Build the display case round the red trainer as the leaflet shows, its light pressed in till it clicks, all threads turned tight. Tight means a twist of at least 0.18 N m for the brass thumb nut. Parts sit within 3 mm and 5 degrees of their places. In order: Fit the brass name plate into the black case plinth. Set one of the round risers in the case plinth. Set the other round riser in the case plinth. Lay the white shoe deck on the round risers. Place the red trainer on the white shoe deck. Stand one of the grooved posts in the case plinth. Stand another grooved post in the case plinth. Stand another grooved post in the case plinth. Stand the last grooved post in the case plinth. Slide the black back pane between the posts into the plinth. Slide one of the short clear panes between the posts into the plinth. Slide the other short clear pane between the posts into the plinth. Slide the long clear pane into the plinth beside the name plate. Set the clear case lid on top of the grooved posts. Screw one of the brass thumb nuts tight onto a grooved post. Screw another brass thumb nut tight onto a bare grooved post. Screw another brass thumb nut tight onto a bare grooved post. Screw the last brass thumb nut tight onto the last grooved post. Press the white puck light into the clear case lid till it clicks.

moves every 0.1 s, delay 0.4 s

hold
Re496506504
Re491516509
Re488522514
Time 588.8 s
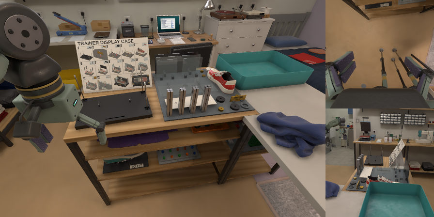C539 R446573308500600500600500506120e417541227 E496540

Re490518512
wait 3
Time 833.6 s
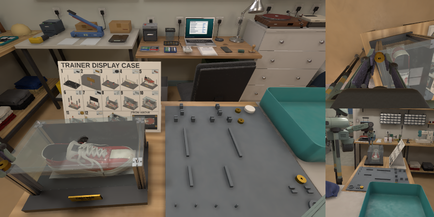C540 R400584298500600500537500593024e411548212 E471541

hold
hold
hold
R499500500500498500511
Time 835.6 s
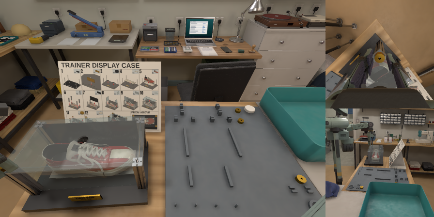C540 R400584298500600500418500557035e415541210 E471541

R500500500500446500500e499502500
R500500500500446499500e500501499
R500500500500446499500e499502500
R500500500499446500500e501497500
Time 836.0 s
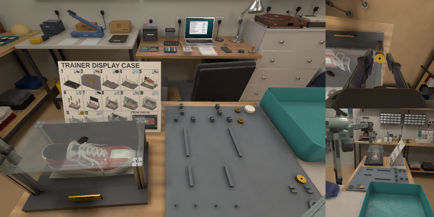C540 R400584298500600500402500481035e415541210 E471541

R500500500499445500500e501498500
R500500500500446499500e500501500
R500500500500446499500e500500500
R500500500500446500500e499502500
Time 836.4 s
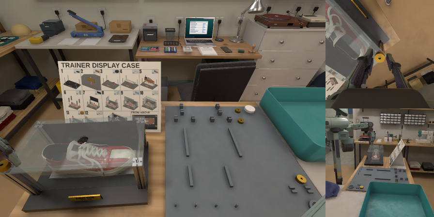C540 R400584298500600500454500411035e415541210 E471541

R500500500499445500500e499501500
R500500500499446499500e499502501
R500500500500449499480
R500500500500466500500e502497499
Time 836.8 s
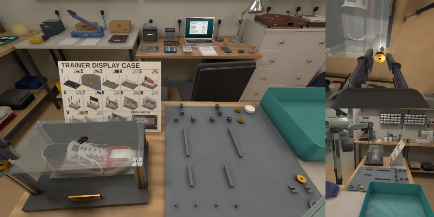C540 R400584298500600500522500403035e415541210 E471541

R500499500500490500500
R500500500500519500500e491516502
R500501500500542500500
R500501500500553500500
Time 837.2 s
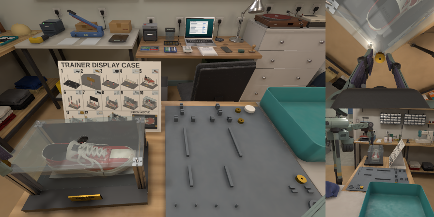C540 R400584298500600500584500446029e415540210 E471541

R500501500501555501500e495511502
R500501500501556500500e501499499
R500501500501556500500e500501499
R500501500501555500500e500501499
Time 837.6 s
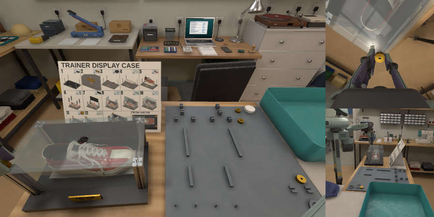C540 R400584298500600500550500413024e411548212 E471541

R500501500501555500500e499504499
R500501500501555500500e500502498
R500501500501555500500e501499498
R500501500501556500500e500501498
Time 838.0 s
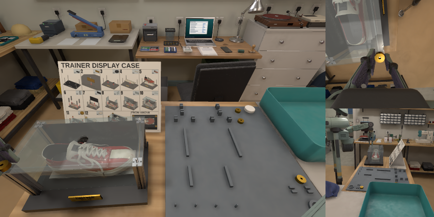C540 R400584298500600500481500402024e411548212 E471541

R500500500501555500500e500502498
R500500500501556500500e499504499
R500500500501555500500e502498498
R500500500501555500500e500501499
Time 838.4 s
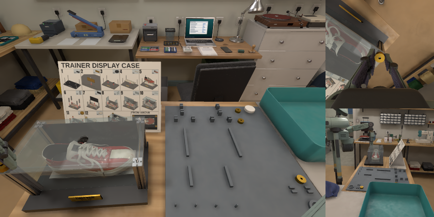C540 R400584298500600500411500454024e411548212 E471541

R499500500501556501500e501500498
R499500500501556501500e498505500
R499500500501555501500e500501499
R499500500501554501500e501499498
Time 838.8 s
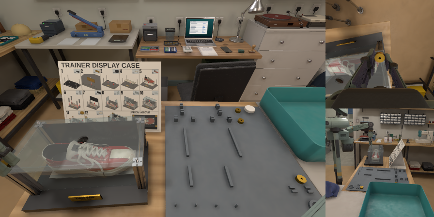C540 R400584298500600500402501522024e411548212 E471541

R499500500501555501500e502497498
R499500500501556501500e500501499
R499500500501555501500e500502498
R499500500502554500500e502498497
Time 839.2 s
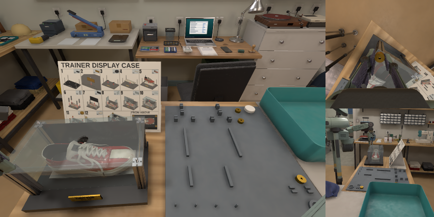C540 R400584298501600500449501586024e411548212 E471541

R499500500502554500500e501500498
R499500500501555501500e497507500
R499500500501552501500e499504499
R499500500501533500500
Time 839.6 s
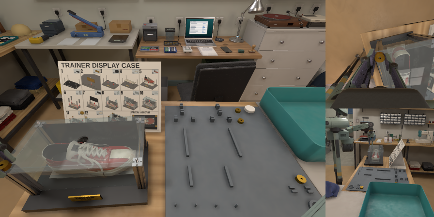C540 R400584298501600499537500593024e411547212 E471541

R499500500501512500500
hold
hold
R499500500501499500511
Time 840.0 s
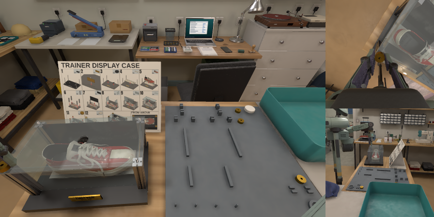C540 R400584298500600500587500550024e411549212 E471541

R499501500501494500500
R500501500500476500500e506488497
R501500500500457500500
R501499501500447500500
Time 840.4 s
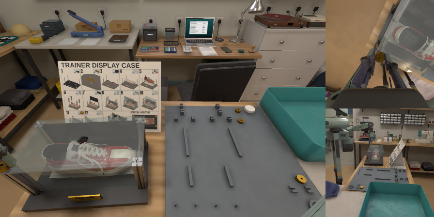C540 R400584298500600500588500548026e411549212 E471541

R500500500500445499500e506488498
R500500500500445499500e503495499
R500500500500445499500e500501500
R500500500500445500500e502497499
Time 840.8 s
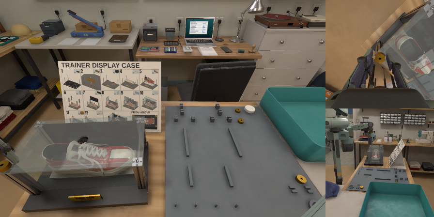C540 R400584298500600500560500580035e413545211 E471541

R500500500500445500500e500499501
R500500500499446499500e499501500
R500500500500446499500e500500501
R500500500500446500500e499502500
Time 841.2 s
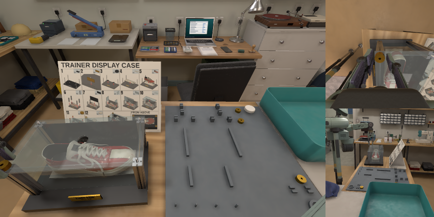C540 R400584298500600500484500599035e415541210 E471541

R500500500500445500500e499502500
R500500500500445499500e499501501
R500500500500446499500e499502501
R500500500499446499500e500499500
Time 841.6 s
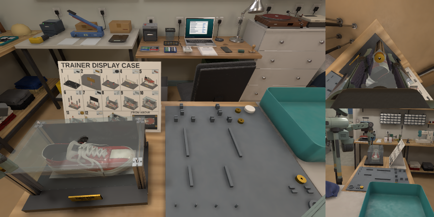C540 R400584298500600500418500557035e415541210 E471541

R500500500499446499500e500499500
R500500500500445500500e502497500
R500500500500446500500e500502500
R500500500499446500500e500500500
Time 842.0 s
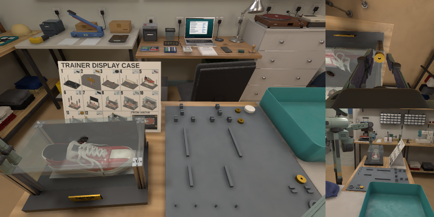C540 R400584298501600500404501472035e415542210 E471541

R500500500499445499500e499501501
R500500500500445499500e501498499
R500500500500446500500e501499499
R500500500499446500500e499501500
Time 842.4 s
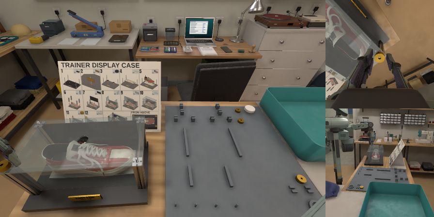C540 R400584298500600500453500412035e415541210 E471541

R500500500499446499500e500499500
R500500500500446499500e499502500
R500500500500448500480e502498499
R500500500500467500500
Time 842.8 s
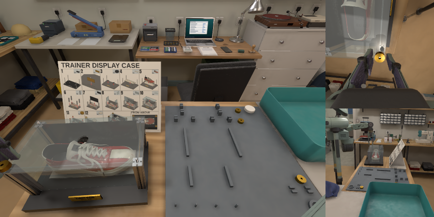C540 R400584298500600500531500405035e415541211 E471541

R500500500500489500500
R500500500500518500500
R499500501500541500500
R499500501500552500500
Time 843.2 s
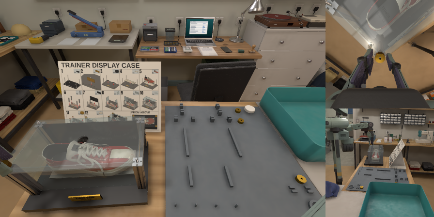C540 R400584298500600500582500443034e415541210 E471541

R499500501501554501500
R499500501501555501500e495511501
R499500501501554501500e498505500
R500500501501554500500e500501498
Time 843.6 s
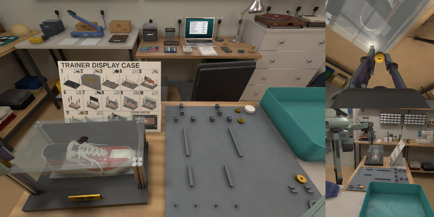C540 R400584298501600500551499414024e413545211 E471541

R500500501501555500500e502497497
R500500501502555500500e501499498
R500500500502554500500e501500498
R500500500501554500500e499503499
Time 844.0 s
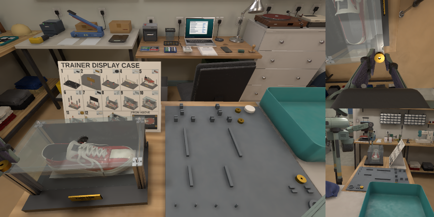C540 R400584298500600499485499401024e411548212 E471541

R500500500501554500500e499503500
R500500500501554500500e499503500
R500500500501552500500e500501500
R500500500500553500500e500500500
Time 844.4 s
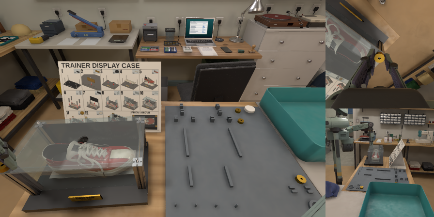C540 R400584298500600500419500442024e412547212 E471541

R500500500500554500500e502496499
R500500500500554501500e499502500
R500500500501553501500e500501499
R500500500501553501500e499503500
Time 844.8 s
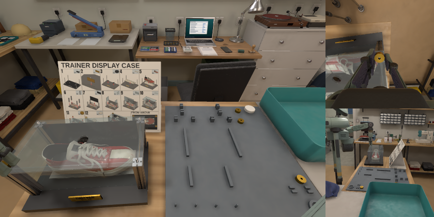C540 R400584298500600500401500516024e411548212 E471541

R500500499501552501500e502497498
R500500499501543501500e501499499
R500500499501532500500
R500500499500518500500
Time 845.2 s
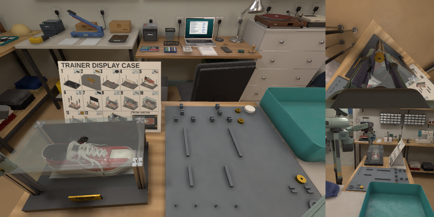C540 R400584298501600500442500582024e411548212 E471541

hold
hold
R500500499500512500500e503495498
R500500499500522500500e504492497
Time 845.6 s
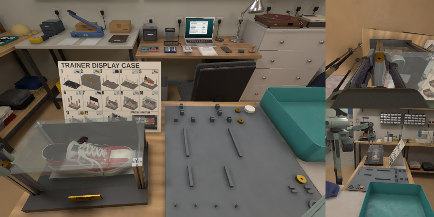C540 R400584298501600500496500600024e411549212 E471541

R500500499500517501500
R500500499500508501500
R500500499500502500500
hold
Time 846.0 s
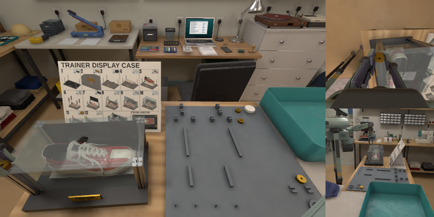C540 R400584298501600500512500599024e411548212 E471541

R500500499500502500500
R500500499500509500500
R500500499500516500500
R499500499500513500500
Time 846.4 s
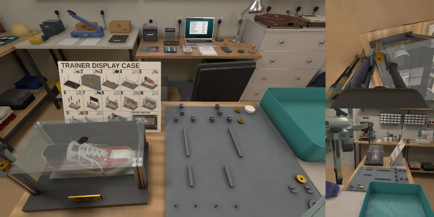C541 R400584298500600500518500598024e412548211 E471541

hold
hold
R499500499500508500500e502497499
R499500499500516500500e505490497
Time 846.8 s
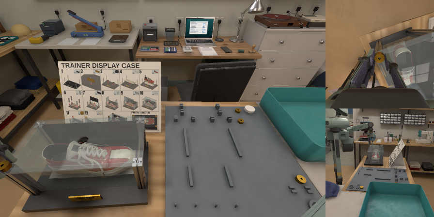C540 R400584298500600500533500594024e411550212 E471541

R499500499500512500500
R499500499500505500500
hold
hold
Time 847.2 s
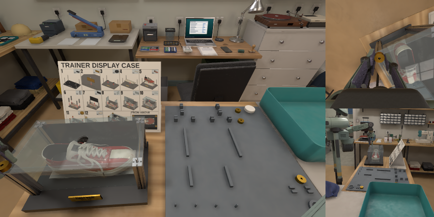C540 R400584298500600500544500590024e411548212 E471541

R499500500500509500500e500501500
R499500500500517500500
R499500500501514501500
hold
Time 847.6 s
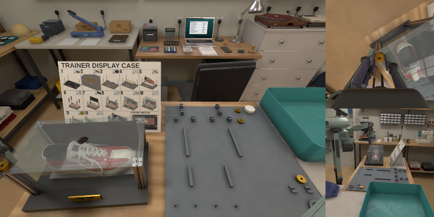C540 R400584298501600500548500588024e412547211 E471541

hold
R498500500500507500500
R498500500500513500500
R498500501500510500500
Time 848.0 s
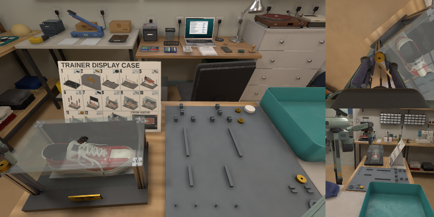C540 R400584298500600500562500579024e411548212 E471541

R499500501
hold
hold
R499500501501501501512
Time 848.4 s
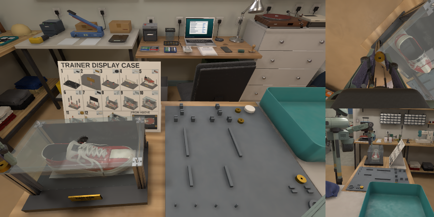C540 R400584298501600500570500571024e410550212 E471541

hold
hold
hold
R500500500
hold
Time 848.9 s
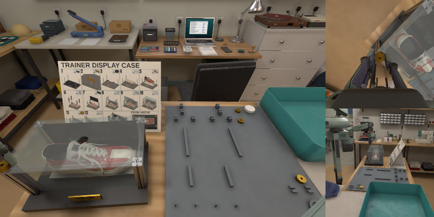C540 R400584298500600500571500571029e410550212 E471541

R501493500
R502482501
R513479505500495500504
R531487513500488500500
R546494519500483500500e505477513
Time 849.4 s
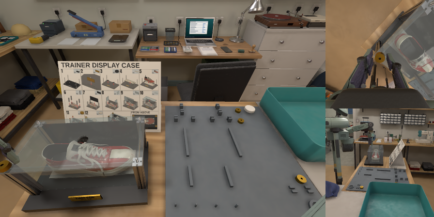C540 R400584298500600500571500570036e410550212 E471541

R551498521499481499500e505476515
R552500521499480499500e499486522
R551501521500480499500e496492526
R551501521500480499500e494496530
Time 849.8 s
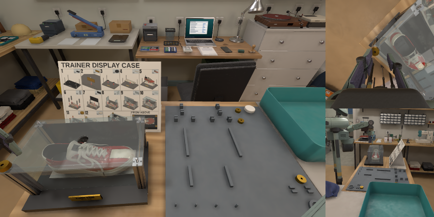C540 R409577302500600501563500578040e412542216 E471541

R553500522500480499500e493497536
R553500522500480499500e495497541
R551500522500480500500e495499544
R552500522500480499500e496502550
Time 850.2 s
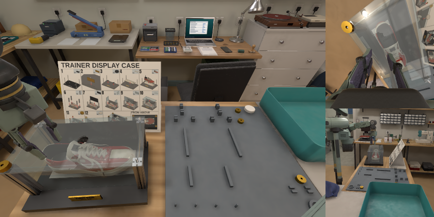C540 R428577309500600500541500591040e412538223 E471541

R553500522500480499500e500500552
R553501521500480499500e504502555
R551501521501480500500e509501554
R551500522501480499500e513502556
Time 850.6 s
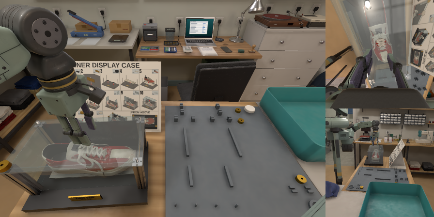C540 R452577320499600500510500600040e410536246 E471541

R552500522500480499500e517503558
R552500522500480499500e522504558
R552501521500480500500e527501553
R552500521500480500500e531502551
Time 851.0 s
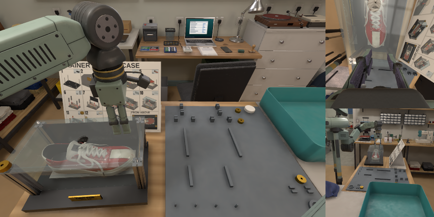C540 R474577329499600500481500598040e413536269 E471541

R552500522501480499500e534505549
R550500522501480499500e536503543
R551500521500479500500e541497538
R552500521500480500500e543500537
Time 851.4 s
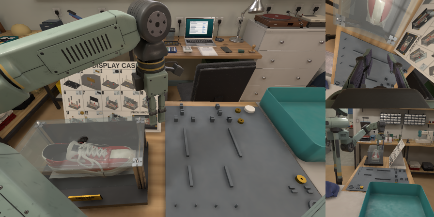C540 R497577338499600499453500588040e425536293 E471541

R552501522501480500500e545500532
R551501523501480500500e546504530
R551500522501480499500e548506528
R551500522500480499500e549503522
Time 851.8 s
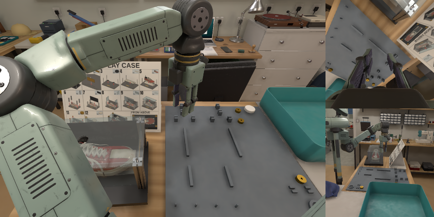C540 R518577347499600499429500571040e442537310 E471541

R551501522500480500500e552498516
R551502522501480500500e553497512
R551503522501480500500e554500509
R550507522501480500500
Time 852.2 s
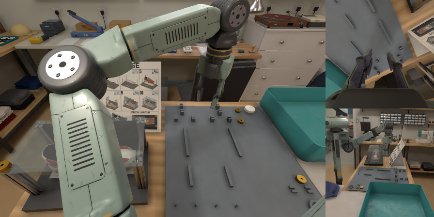C540 R540577356500600499412500548040e463538322 E471541

R550514523501480500500
R547523521501482500500
R542533519501484499500
R534542517502486499500
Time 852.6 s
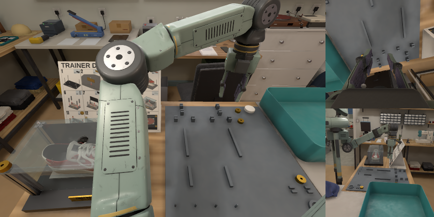C540 R559578364499600499403500524040e481538326 E471541

R525549513501489500500
R516550509501493500500
R510548506501496499500
R504537504501498499500
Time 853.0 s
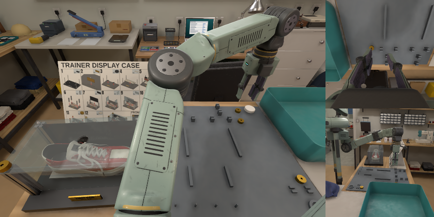C540 R581589373500600499400500495040e507546328 E471541

R501525502
R500513501
R499505500
R499501500
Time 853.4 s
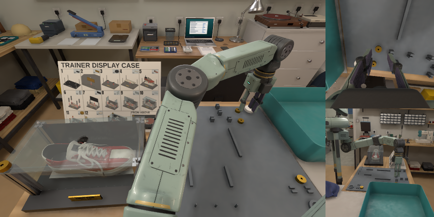C540 R588609376500600500401500486040e511555330 E471541

hold
hold
hold
hold
